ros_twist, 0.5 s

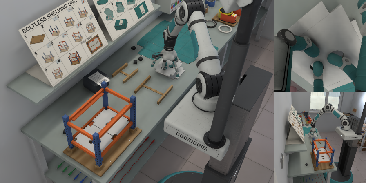R 491 -383 57, 1 0 -100, 7 -100 0, 21, tips 0 -16 129, 89 -29 145, 14 13 132, -15 13 132, -89 -29 145. Base. Camera -273 1051 1417, 41 -59 -70, -82 -57 1

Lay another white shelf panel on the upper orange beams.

twist: {linear: {x: -0.008, y: 0.176, z: 0.095}, angular: {x: 0.01, y: -0.01, z: 0.46}}
gripper: {position: 0.006}
thumb: {thumb_x: 0.000, thumb_y: 0.000, thumb_z: 0.000}
index: {index_x: 0.000, index_y: 0.000, index_z: 0.000}
middle: {middle_x: 0.000, middle_y: 0.000, middle_z: 0.000}
ring: {ring_x: 0.000, ring_y: 0.000, ring_z: 0.000}
little: {little_x: 0.000, little_y: 0.000, little_z: 0.000}
cmd_vel: {linear: {x: 0.000, y: 0.000}, angular: {z: 0.000}}
